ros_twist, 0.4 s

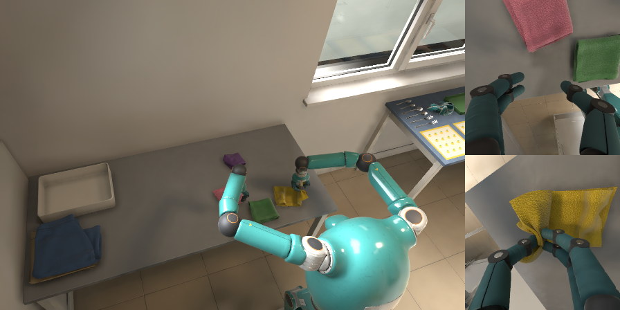R 486 -20 92, 0 -18 -98, 31 93 -17, 2, tips 0 -14 145, 12 5 145, -12 5 146. L 471 370 157, 0 1 -100, -24 -97 -1, 58, tips 0 38 145, 12 -37 147, -12 -37 147. Base. Camera -354 760 1567, 60 -25 -76, -32 -95 7

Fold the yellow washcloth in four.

right_twist: {linear: {x: 0.030, y: 0.074, z: -0.024}, angular: {x: -0.24, y: 0.00, z: -0.02}}
right_gripper: {position: 0.000}
right_thumb: {thumb_x: 0.000, thumb_y: 0.000, thumb_z: 0.000}
right_index: {index_x: 0.000, index_y: 0.000, index_z: 0.000}
right_middle: {middle_x: 0.000, middle_y: 0.000, middle_z: 0.000}
left_twist: {linear: {x: 0.000, y: 0.000, z: 0.000}, angular: {x: 0.00, y: 0.00, z: 0.00}}
left_gripper: {position: 0.058}
left_thumb: {thumb_x: 0.000, thumb_y: 0.000, thumb_z: 0.000}
left_index: {index_x: 0.000, index_y: 0.000, index_z: 0.000}
left_middle: {middle_x: 0.000, middle_y: 0.000, middle_z: 0.000}
cmd_vel: {linear: {x: 0.000, y: 0.000}, angular: {z: 0.000}}
